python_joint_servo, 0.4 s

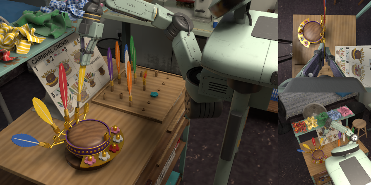R joints 60 110 -62 95 -50 95 139, 679 35 317, 3 42 -91, 100 -1 3, 1. Torso joints 606. Base. Camera 54 896 874, 35 -76 -56, -91 -42 1
arm.servo_j([1.046, 1.915, -1.091, 1.652, -0.868, 1.653, 2.425])
arm.gripper.move(0.001)
torso.move(0.606)
base.move(0.000, 0.000, 0.000)

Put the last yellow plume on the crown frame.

arm.servo_j([1.046, 1.904, -1.103, 1.673, -0.878, 1.633, 2.431])
arm.gripper.move(0.000)
